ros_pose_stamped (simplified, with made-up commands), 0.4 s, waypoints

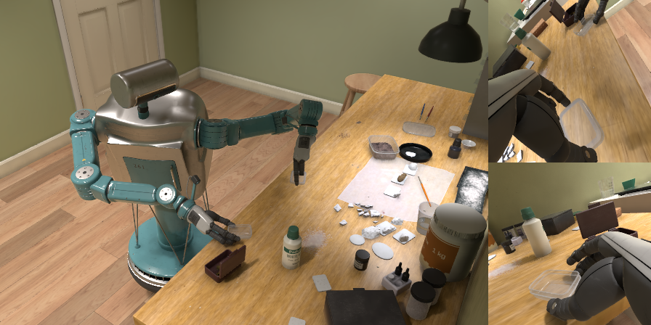R 530 363 16, -19 86 -47, 95 29 15, 52, tips 17 19 125, 21 94 126, 3 77 126. L 267 549 56, 0 1 -100, -100 7 0, 47, tips 15 -4 124, 15 -89 125, 6 -44 69. Camera 1485 517 901, -83 -10 -55, -13 99 1
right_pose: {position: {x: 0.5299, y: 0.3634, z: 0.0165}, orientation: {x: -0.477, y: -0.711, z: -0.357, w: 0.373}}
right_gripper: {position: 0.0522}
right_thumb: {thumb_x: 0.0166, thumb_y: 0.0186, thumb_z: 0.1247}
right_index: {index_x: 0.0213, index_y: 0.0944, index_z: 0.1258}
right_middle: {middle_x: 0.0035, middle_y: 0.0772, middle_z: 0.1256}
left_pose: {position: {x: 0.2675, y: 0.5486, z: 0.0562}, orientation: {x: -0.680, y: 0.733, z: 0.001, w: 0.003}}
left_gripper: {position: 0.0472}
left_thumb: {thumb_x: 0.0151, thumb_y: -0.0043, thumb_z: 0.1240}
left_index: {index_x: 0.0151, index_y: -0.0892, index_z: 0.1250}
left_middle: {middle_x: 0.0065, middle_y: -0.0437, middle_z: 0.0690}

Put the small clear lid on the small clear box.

right_pose: {position: {x: 0.5299, y: 0.3633, z: 0.0145}, orientation: {x: -0.478, y: -0.711, z: -0.356, w: 0.373}}
right_gripper: {position: 0.0511}
right_thumb: {thumb_x: 0.0163, thumb_y: 0.0196, thumb_z: 0.1245}
right_index: {index_x: 0.0214, index_y: 0.0993, index_z: 0.1258}
right_middle: {middle_x: 0.0036, middle_y: 0.0764, middle_z: 0.1257}
left_pose: {position: {x: 0.3655, y: 0.4878, z: 0.1088}, orientation: {x: -0.477, y: 0.879, z: 0.003, w: 0.002}}
left_gripper: {position: 0.0322}
left_thumb: {thumb_x: 0.0155, thumb_y: -0.0098, thumb_z: 0.1242}
left_index: {index_x: 0.0154, index_y: -0.0840, index_z: 0.1253}
left_middle: {middle_x: 0.0059, middle_y: -0.0437, middle_z: 0.0698}
